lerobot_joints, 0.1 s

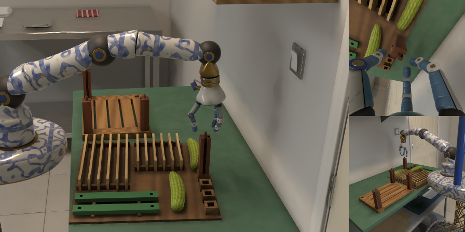R joints 10 58 0 38 1 78 -5, 706 -112 213, 10 -1 -99, 99 -9 10, 41, tips 0 -57 147, 12 7 147, -12 7 146. Torso joints 572. Base. Camera 334 -1552 956, 15 89 -43, 99 -16 2
{"j1.pos": 10.0, "j2.pos": 57.8, "j3.pos": -0.5, "j4.pos": 38.3, "j5.pos": 1.1, "j6.pos": 78.0, "j7.pos": -5.1, "grip.pos": 29, "thumb_x.pos": 0.0, "thumb_y.pos": -56.8, "thumb_z.pos": 147.2, "index_x.pos": 12.3, "index_y.pos": 7.0, "index_z.pos": 146.5, "middle_x.pos": -12.1, "middle_y.pos": 7.2, "middle_z.pos": 146.4, "t1.pos": 572.1, "forward.pos": 0.0, "left.pos": 0.0, "turn_left.pos": 0.0}

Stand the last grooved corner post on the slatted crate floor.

{"j1.pos": 9.9, "j2.pos": 58.3, "j3.pos": -0.5, "j4.pos": 38.8, "j5.pos": 1.1, "j6.pos": 77.0, "j7.pos": -5.1, "grip.pos": 28, "thumb_x.pos": 0.0, "thumb_y.pos": -56.6, "thumb_z.pos": 147.2, "index_x.pos": 11.8, "index_y.pos": 6.4, "index_z.pos": 146.0, "middle_x.pos": -12.2, "middle_y.pos": 7.3, "middle_z.pos": 146.7, "t1.pos": 572.0, "forward.pos": 0.0, "left.pos": 0.1, "turn_left.pos": 0.0}
